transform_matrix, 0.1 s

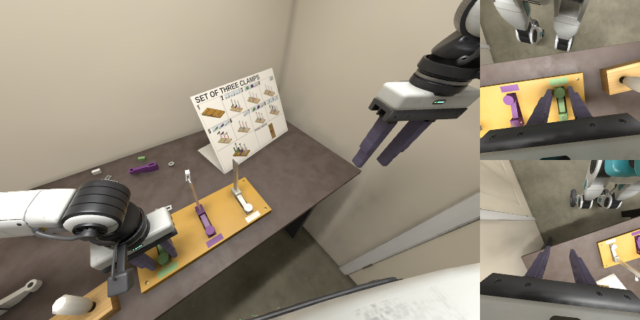R 339 -370 1068, 0 0 -100, 15 99 0, 50. L 302 146 870, 0 0 -100, -34 94 0, 42. Base. Camera 149 -18 1339, 68 -15 -72, -22 -97 0
right matrix: -0.989 0.148 0.004 0.339 0.148 0.989 0.003 -0.370 -0.003 0.003 -1.000 1.068; gripper: 0.050
left matrix: -0.942 -0.336 -0.001 0.302 -0.336 0.942 0.003 0.146 0.000 0.003 -1.000 0.870; gripper: 0.042
base: 0.000 0.000 0.000

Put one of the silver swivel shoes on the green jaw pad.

right matrix: -0.989 0.148 0.004 0.339 0.148 0.989 0.003 -0.370 -0.004 0.003 -1.000 1.068
left matrix: -0.938 -0.348 0.000 0.303 -0.348 0.938 0.002 0.158 -0.001 0.002 -1.000 0.895; gripper: 0.050
